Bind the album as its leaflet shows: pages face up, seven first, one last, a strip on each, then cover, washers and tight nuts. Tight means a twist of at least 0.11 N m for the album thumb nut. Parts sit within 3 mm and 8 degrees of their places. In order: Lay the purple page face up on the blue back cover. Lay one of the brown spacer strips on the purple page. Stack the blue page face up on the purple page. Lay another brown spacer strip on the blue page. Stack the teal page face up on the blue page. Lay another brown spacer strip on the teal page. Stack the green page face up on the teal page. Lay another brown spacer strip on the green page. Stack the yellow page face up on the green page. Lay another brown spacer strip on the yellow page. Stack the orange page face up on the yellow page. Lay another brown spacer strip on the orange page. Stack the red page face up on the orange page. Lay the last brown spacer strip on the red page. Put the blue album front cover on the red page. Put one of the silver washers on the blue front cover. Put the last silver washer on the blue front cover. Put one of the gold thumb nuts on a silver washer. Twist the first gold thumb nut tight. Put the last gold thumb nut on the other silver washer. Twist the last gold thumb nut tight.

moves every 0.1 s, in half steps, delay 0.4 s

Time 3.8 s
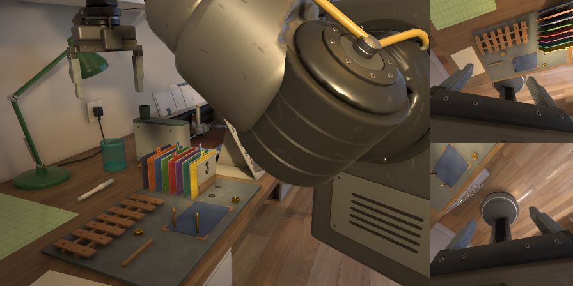C517 R551536437500600500582500558110e599464474 L446524427500600500582500558110e456455366

hold
R500494500 L500494500
R500482500e500482500 L500482500e500482500
R500464500e500464500 L501464498e500464500
R501452498e501454498 L501450498e503454500
R501452498e502456497 L501450498e504456501
R500454500e501456498 L500454500e502458501
R502458501e500458500 L499458502e500458500
R500460500e499458502 L499460502e499458502
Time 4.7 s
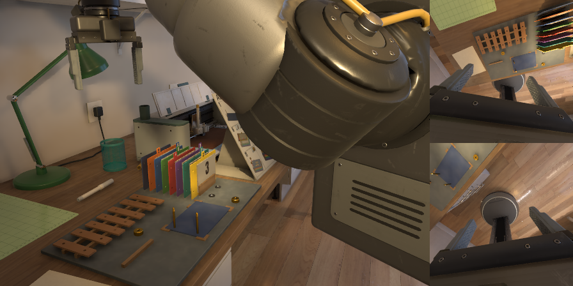C517 R550531437500600500582500558110e599460474 L446519427500600500582500558110e456451366

R500468500e497464505 L500468500e494462498
R500484500e495480504 L501486498e494478498
R500496500 Le497494498
hold
hold
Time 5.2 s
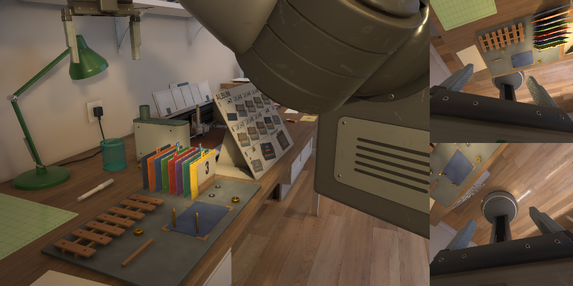C517 R550519437500600500582500558110e599448474 L446507427500600500582500558110e457440366

hold
R500498500500512500460e503488495 L513502495500512500500e503490492
R496500502500526500460e509476487 L527508492500526500500e506482485
R492500504500540500460e512462479 L542514488500542500500e509474477
R491500506500552500460e515452472 L556520483500556500500e506478477
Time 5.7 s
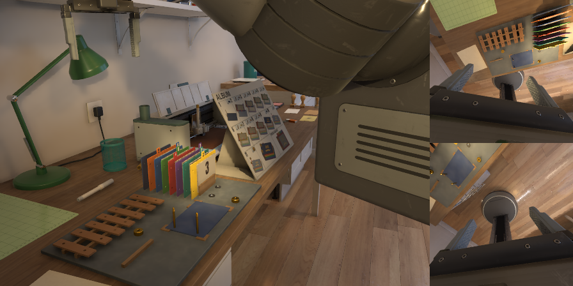C517 R551518437500600500582500558110e599446474 L446506427500600500582500558110e456437366

R489500509500568500460e512454469 L571526479500572500500e501486478
R486502510500580500460e504476481 L585530477501584498500e496494485
R485502511502588501460e496494495 L592532477501592498500e496500492
R484504513500592503468e495490489 L593534475500594500500
R484504513499594502500e495488489 L596536475500596500500
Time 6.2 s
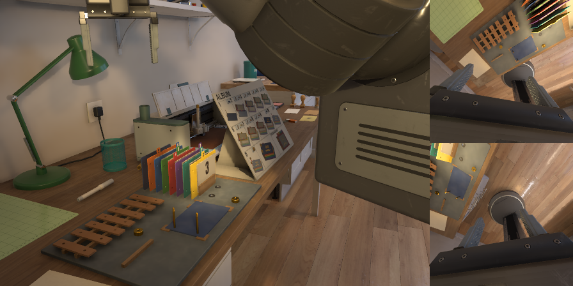C517 R549518438500600500596500527067e601438470 L456510425500600500597500525110e457433362

R484502513500594500500 L596534475498596499500
R485502511500594500500 L591532476498590499500
R484502513502594501500 L585532477498584499500
R482502515502594501500 L572526482500570497500
R482504512500594500500e490496493 L556520486501556498500e519498518
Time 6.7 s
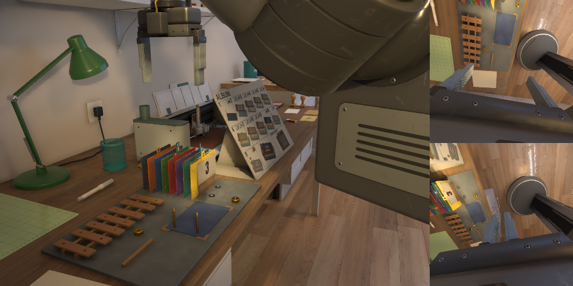C517 R544519441500600500585500447013e600434466 L481519418499600500582501443110e458431361

R483504510500594500500e492488487 L540514489500540500500
R483502510502592501500e490496493 L526508491500526500500
R485502511502594501500e489508502 L513504495501514498500
R484504513500594500500e488512504
R482504515500594500500e488506499 L499500502498500499500
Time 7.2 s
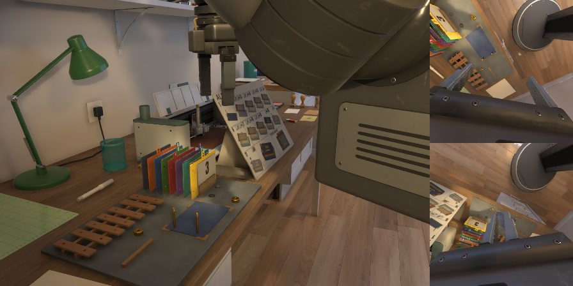C517 R540520444500600500515500401013e597436467 L500527413500600500530500405110e463431367

R482502512500594500500e489494492
R483502510500594500500e487498494
R485502511500594500500e487508501
R484504513500594500500e488508499
R484502513502594501500e489496492
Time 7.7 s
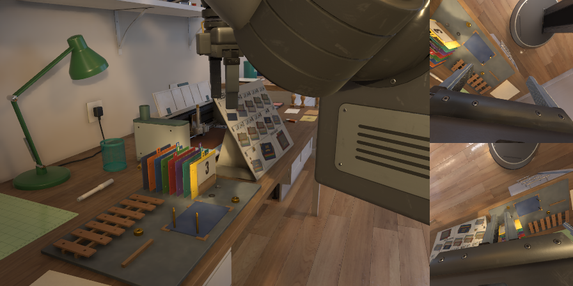C517 R535521448500600500434500425013e594437466 L502527413500600500521500402110e464431368

R484502513502594501500e488500496
R485502511500592500500e486510502
R485504511500588500500e487510501
R485504511500580500500e489498492
R487502508500568500500e492498494
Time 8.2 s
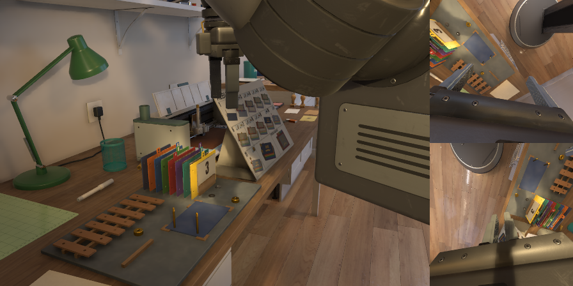C517 R531522451500600500400500501013e591437465 L502527413500600500521500402110e464431369

R491500506500554500500e493504500
R495500504500540500500
R498500503500524500500
R498500503500512500500
R497500500
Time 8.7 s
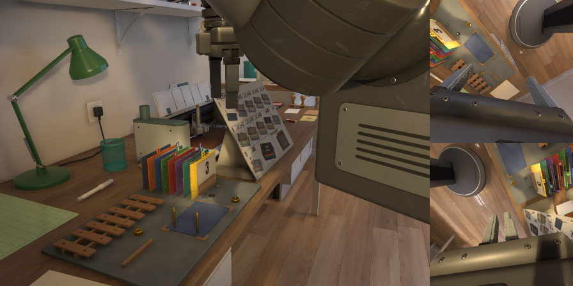C517 R527522453500600500426500567013e588438464 L502527413500600500521500402110e464431369

hold
hold
hold
B500500495
B501500485
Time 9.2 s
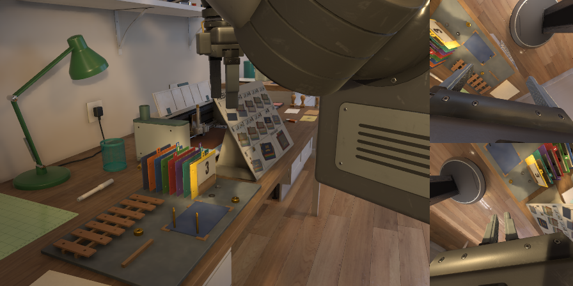C517 R526522454500600500438500579013e587439464 L502527413500600500521500402110e464431369

B502500473
R503500502 B503500463
R505500503 L503500502 B504500453
L503500502 B504500445
B505500437
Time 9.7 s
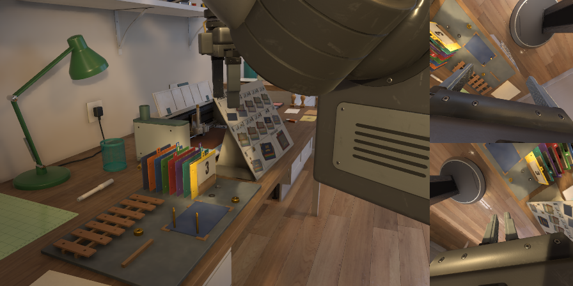C517 R529522455500600500440500580013e589439464 L504527415500600500519500402110e465431371

R503500500 B505500431
B506500426
B506500423
B506500420
B506500419
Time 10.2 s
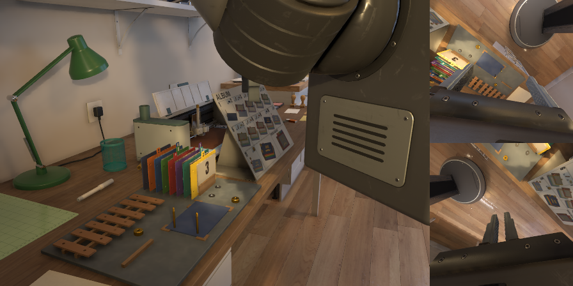C517 R551522466500600500457500590013e609439463 L518527431500600500499500400110e471431394

B506500421
B506500422
B506500426
B506500432
B505500439
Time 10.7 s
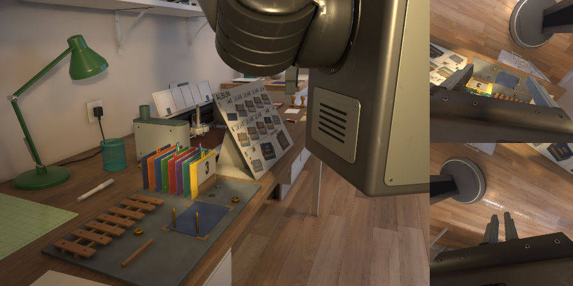C517 R586523472500600500485500599013e641439453 L544527448500600500470500405110e488431426

B504500447
B504500456
B503500465
R497500500 B502500477
L497500500 B501500488
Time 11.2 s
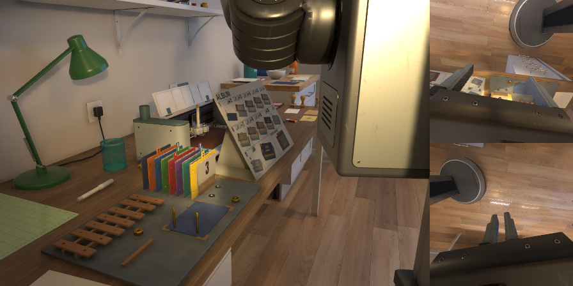C517 R617523469500600499511501599013e666439436 L571527457500600500447500415110e511431450

R494498501 L496500499 B504500497
B514500500
B529500501
B542500500
B552500499
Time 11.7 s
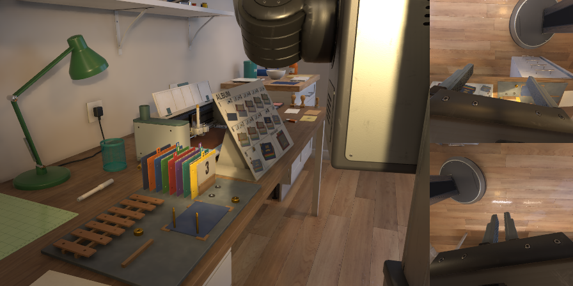C517 R628523466500600500520500598013e675439427 L581527458500600500439500421110e523431459

B558500499
B559500500
B555500500
B546500500
B534500500
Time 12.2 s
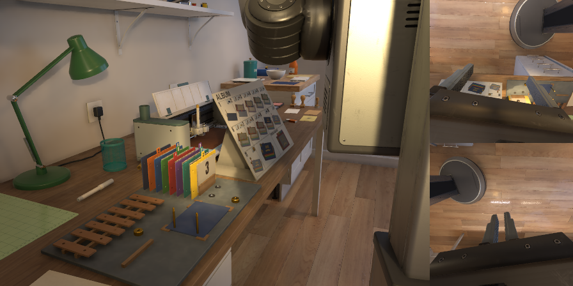C517 R633522486500600500520500598013e678439443 L585527478500600500439500421110e527431475

B520500500
B507500502
B501500508
B500500516
B501500524
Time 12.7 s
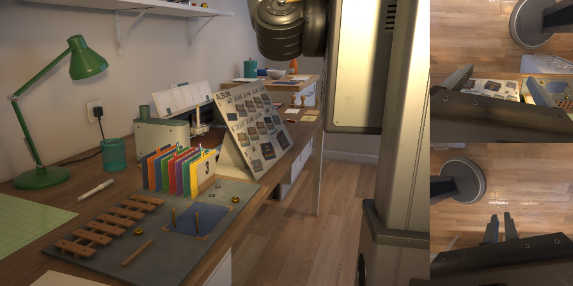C517 R639523511500600499520501598013e685439469 L592528502500600499439499421110e533431501

R498504506500500500500 L498502506 B501500531
B502500539
B502500546
L498498496 B502500552
B503500558
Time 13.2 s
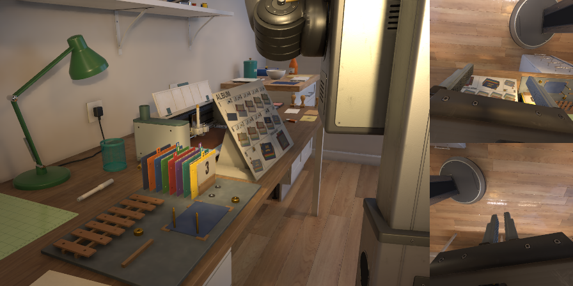C517 R633522513500600500515500599013e683439475 L586527502500600500443500418110e530431500

R497498500 L497500500 B503500563
R498500503 L499502502500498500500 B503500568
L498500499 B504500573
B504500577
B504500580
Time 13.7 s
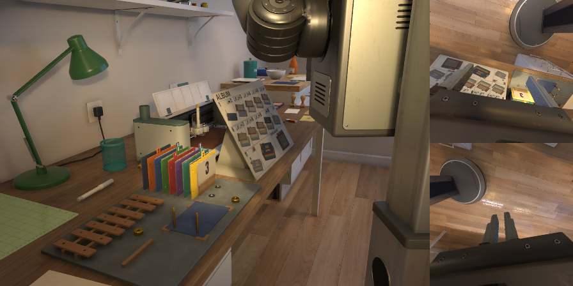C517 R611522520500600500496500600013e668439491 L567527500500600500460500408110e513431489

L498500499 B504500581
B504500584
B504500584
B504500585
B504500583
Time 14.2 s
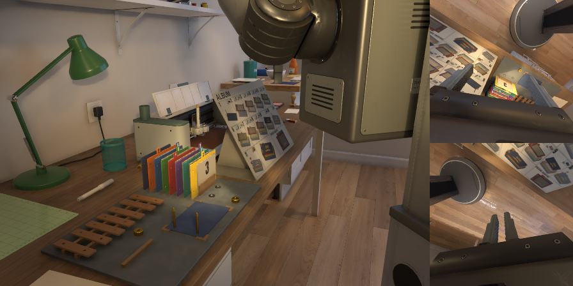C517 R576522523500600500468500595013e640439511 L539527492500600500488500401110e491431466

B505500582
B505500580
B504500575
B503500572
B503500567
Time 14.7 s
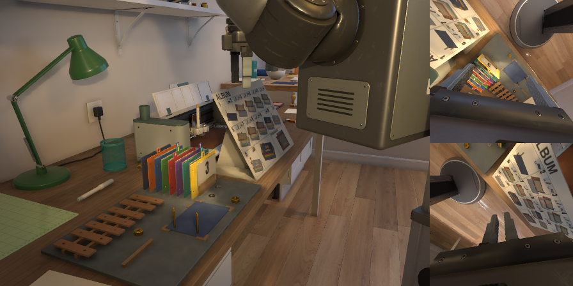C517 R535522513500600500438500578013e595439524 L510527471500600500522500403110e473431427

B503500562
B503500556
L500500503 B503500550
R502500501 B503500543
B502500534
